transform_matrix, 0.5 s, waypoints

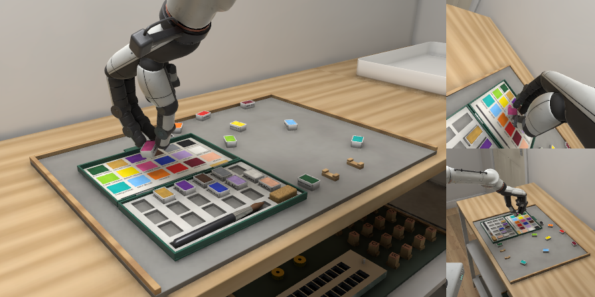R 472 449 78, 16 -11 -98, 73 68 5, 13, tips 21 50 176, 34 86 178, 9 83 177, -15 59 84, -31 58 76. Base. Camera -175 458 339, 90 -17 -41, -19 -98 -1
matrix: -0.659 0.734 0.163 0.472 0.727 0.678 -0.111 0.449 -0.192 0.045 -0.980 0.078; gripper: 0.013; thumb: 0.021 0.050 0.176; index: 0.034 0.086 0.178; middle: 0.009 0.083 0.177; ring: -0.015 0.059 0.084; little: -0.031 0.058 0.076
base: 0.000 0.000 0.000

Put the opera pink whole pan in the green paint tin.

matrix: -0.932 0.231 0.278 0.410 0.235 0.972 -0.019 0.416 -0.275 0.048 -0.960 0.075; gripper: 0.000; thumb: 0.022 0.054 0.176; index: 0.033 0.083 0.178; ring: -0.015 0.059 0.083; little: -0.030 0.058 0.076
